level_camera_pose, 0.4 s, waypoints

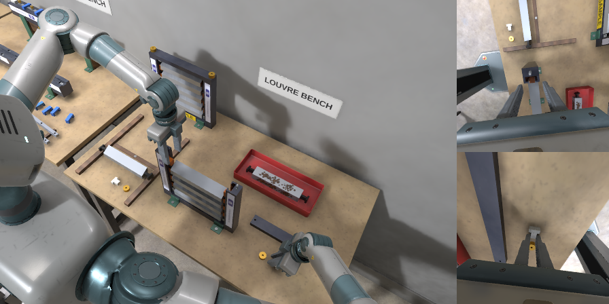R 192 1119 416, -31 93 20, -53 0 -85, 15. L -156 877 677, 0 100 0, 52 0 86, 54. Base. Camera 1902, 3 79 62, 100 -3 0
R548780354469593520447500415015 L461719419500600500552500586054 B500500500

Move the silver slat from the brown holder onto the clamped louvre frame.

R548780354469593520447500415000 L449703427500600500552500586054
